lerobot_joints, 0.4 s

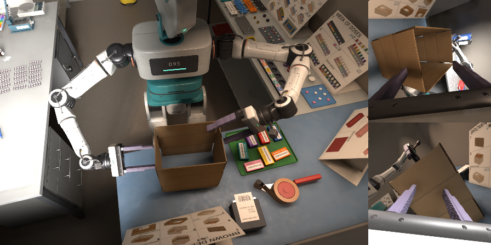R joints 60 60 -81 85 -5 64 -67, 469 -135 196, 2 100 0, 72 -2 -70, 76. L joints 108 63 -102 99 -32 64 24, 454 142 299, -1 -82 -57, 0 -57 82, 128. Torso joints 378. Base. Camera 886 -32 1086, -54 5 -84, 11 99 -1
{"right_j1.pos": 59.8, "right_j2.pos": 59.8, "right_j3.pos": -81.2, "right_j4.pos": 84.7, "right_j5.pos": -4.6, "right_j6.pos": 64.4, "right_j7.pos": -66.5, "right_grip.pos": 59, "left_j1.pos": 108.3, "left_j2.pos": 63.5, "left_j3.pos": -102.1, "left_j4.pos": 99.1, "left_j5.pos": -32.3, "left_j6.pos": 64.1, "left_j7.pos": 23.8, "left_grip.pos": 100, "t1.pos": 377.8, "forward.pos": 0.0, "left.pos": 0.0, "turn_left.pos": 0.0}

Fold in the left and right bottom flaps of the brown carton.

{"right_j1.pos": 58.1, "right_j2.pos": 62.4, "right_j3.pos": -76.4, "right_j4.pos": 89.3, "right_j5.pos": -6.8, "right_j6.pos": 63.0, "right_j7.pos": -79.7, "right_grip.pos": 59, "left_j1.pos": 118.7, "left_j2.pos": 54.1, "left_j3.pos": -106.0, "left_j4.pos": 103.6, "left_j5.pos": -47.0, "left_j6.pos": 68.2, "left_j7.pos": 42.9, "left_grip.pos": 100, "t1.pos": 377.9, "forward.pos": 0.0, "left.pos": 0.0, "turn_left.pos": 0.0}
